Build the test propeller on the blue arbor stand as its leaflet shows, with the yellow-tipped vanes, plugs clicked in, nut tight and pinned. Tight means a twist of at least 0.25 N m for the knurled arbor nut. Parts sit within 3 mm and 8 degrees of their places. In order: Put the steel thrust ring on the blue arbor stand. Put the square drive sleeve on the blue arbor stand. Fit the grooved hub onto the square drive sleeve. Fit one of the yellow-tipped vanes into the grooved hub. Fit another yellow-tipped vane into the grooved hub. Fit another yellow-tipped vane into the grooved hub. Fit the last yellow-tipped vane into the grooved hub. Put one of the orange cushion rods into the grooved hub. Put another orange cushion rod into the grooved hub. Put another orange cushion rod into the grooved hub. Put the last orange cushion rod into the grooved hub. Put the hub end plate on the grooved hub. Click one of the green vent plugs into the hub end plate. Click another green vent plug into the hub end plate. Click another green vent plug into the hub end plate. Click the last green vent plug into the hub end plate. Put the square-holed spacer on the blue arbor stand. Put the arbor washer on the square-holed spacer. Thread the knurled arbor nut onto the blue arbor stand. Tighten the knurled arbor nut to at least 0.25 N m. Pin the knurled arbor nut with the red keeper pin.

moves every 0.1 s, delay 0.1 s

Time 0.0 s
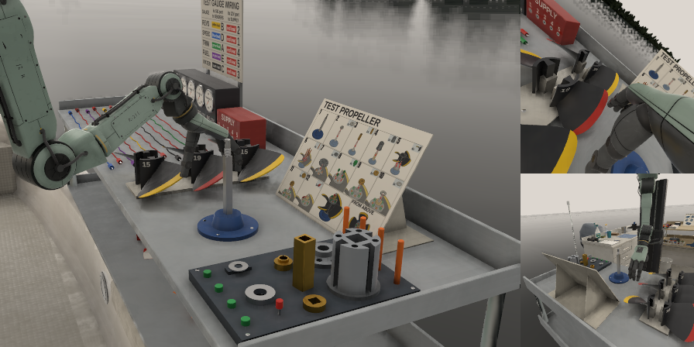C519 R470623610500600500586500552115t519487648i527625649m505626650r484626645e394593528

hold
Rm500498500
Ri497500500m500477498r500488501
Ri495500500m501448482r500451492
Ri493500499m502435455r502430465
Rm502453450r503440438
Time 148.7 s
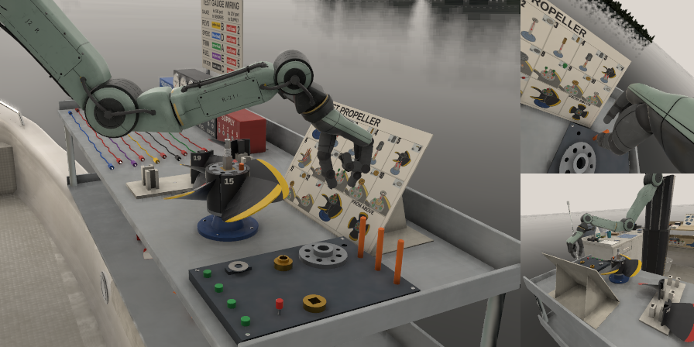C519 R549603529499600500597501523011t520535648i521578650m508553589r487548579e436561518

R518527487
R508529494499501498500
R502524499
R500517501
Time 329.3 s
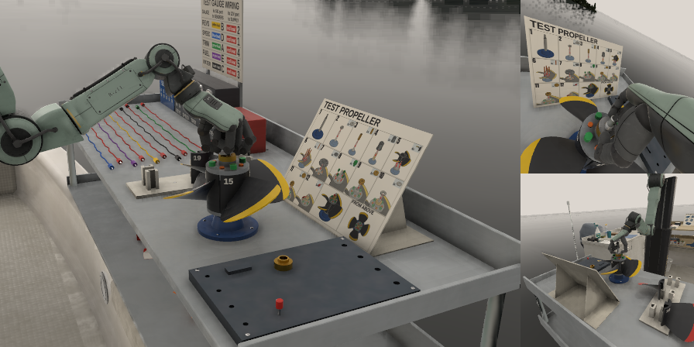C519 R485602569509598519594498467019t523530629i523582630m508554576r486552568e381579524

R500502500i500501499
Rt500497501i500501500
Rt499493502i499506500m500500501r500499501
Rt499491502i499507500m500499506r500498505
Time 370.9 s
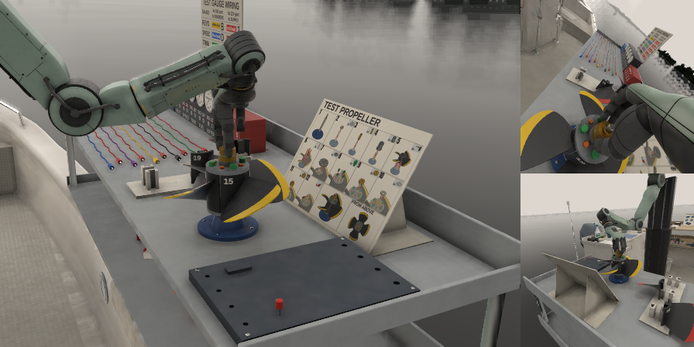C519 R484596570500600500481500598035t519525648i531578649m508580650r487548579e415563523

Ri500496500
Ri500499500
Rt501512499i499496499m500495499r500500499
Rt502527494i498490497m500488496r500500497
Rt504540486i497482493m499482492r500500496
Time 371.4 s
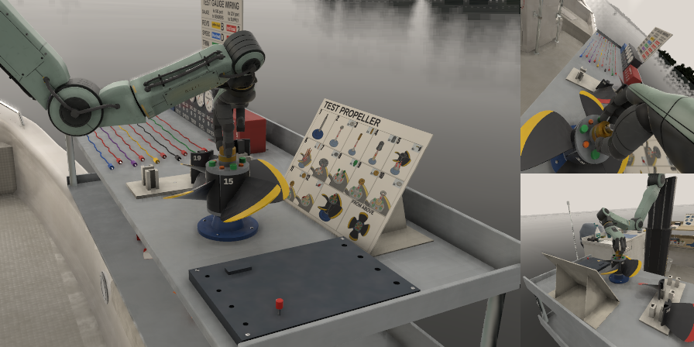C519 R484596570500600500481500598031t519528648i531575650m508579650r487548579e415563523

Rt503531490i498485495m499486494
R500500501500505500500t503529491i498484495m499484494r500500497
R500499501500513500500r500500497
R500500501500518500500t503531490r500500497
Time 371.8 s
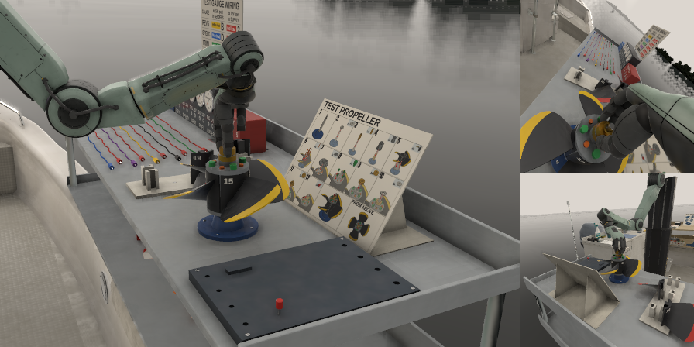C519 R484596570499600500487500599028t519530648i532574650m508578649r487548574e414564522

R500500501500519500500t505536488i496483494m499482493r500501497
R500500501500519500500t508540485i496481492m499480491r500501497
R501500501499519500500t511542484m499478490r500501497
R502500501499516500500t514541484r500501497
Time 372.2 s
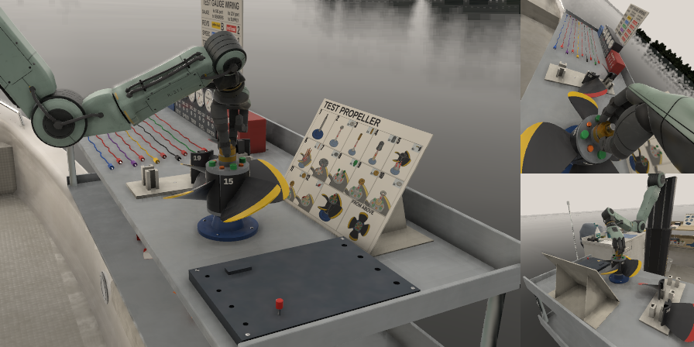C519 R484596570499600500515500599026t511530647i532571649m508579650r487549570e407568521

R502499500500512499500t517542484r500501498
R502499500500509499500
R502499500500507500500t519542484r500502499
R500500500500497500500
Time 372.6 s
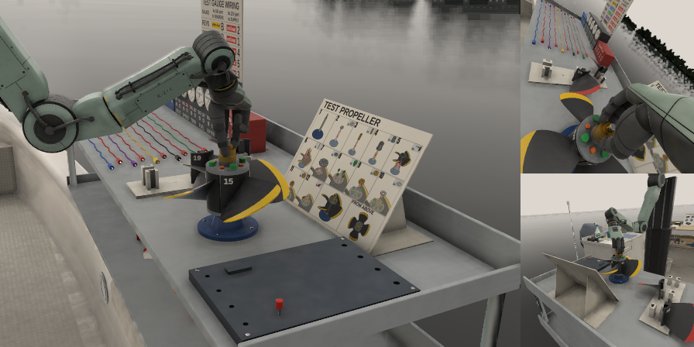C519 R484596570499600500530500595026t510530647i532571649m508579650r486550568e403571521

hold
Rt520542483i495483493
R500500500
hold
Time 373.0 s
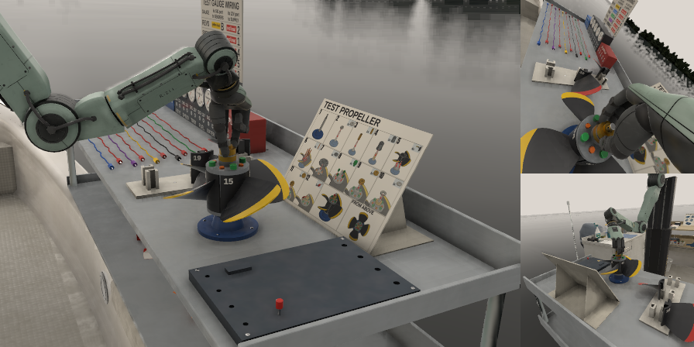C519 R484596570499600500525500597026t512530648i532572649m508579650r486552567e404571521

R500500500500505500500t521542483i495481492m499477489
R501500500500512500500
R501500500500513500500
R501500500500508500500
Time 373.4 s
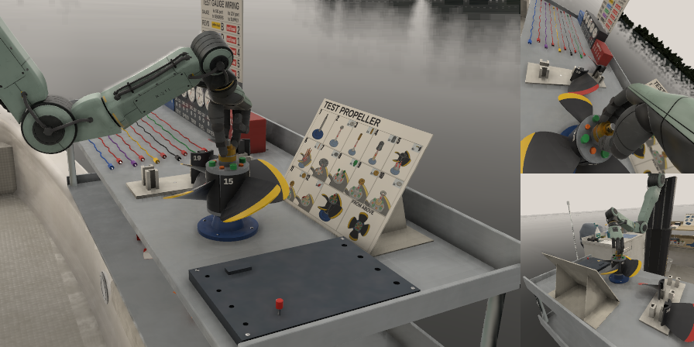C519 R483596570499600501534500594024t523532648i530571649m508579650r486552567e402571521

Rt499530488m498476489
Rt490512496i498484495m499479492
hold
R501499491499505500500t490514495i499483494m500480492
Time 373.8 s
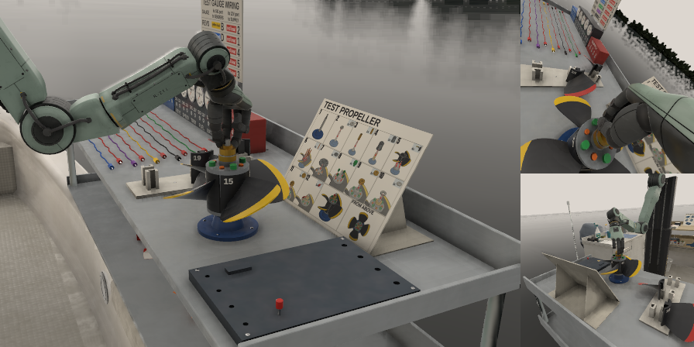C519 R484596572499600501538499593000t535559639i528566648m508572648r486552567e401572521

R501500492499513500500t491516493i498479492m498478490
R501500492500518500500t491516492m497477489
R500501492500520500500t490518491i497477491m496476489
R500501492499520500500i499476490m495475489
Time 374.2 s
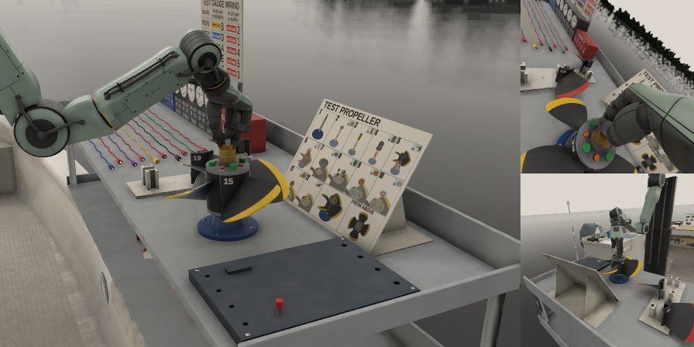C519 R484596572499600502555499584000t534560641i527567650m511572650r486552567e397574521

R500501491499520500500
R500501490499520500500t493518490m502474487
R498501490499520500500t494519490i501477490
R498501489499520501500
